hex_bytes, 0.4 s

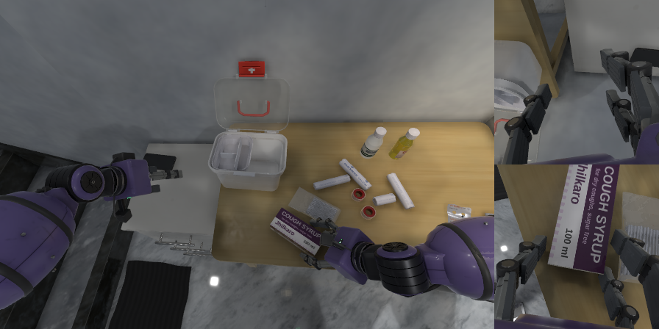R 106 684 115, -44 84 32, 59 0 80, 78. L -297 570 281, 21 87 45, -97 25 -2, 71. Camera 723, -10 88 47, 99 11 0

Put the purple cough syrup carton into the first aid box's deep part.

7EF8037E77FA8497FD6438007FF800800800800727
